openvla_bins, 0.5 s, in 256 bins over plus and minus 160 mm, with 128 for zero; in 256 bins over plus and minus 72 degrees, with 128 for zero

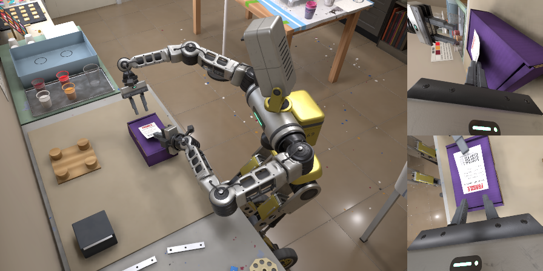R -276 -112 1567, 30 92 25, -87 37 -32, 35. L -197 -1 1497, -70 -18 69, 17 89 41, 0. Base. Camera 1196, 0 -69 -72

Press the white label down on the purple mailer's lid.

148 174 123 128 128 128 80 128 136 133 128 128 128 0 128 128 128
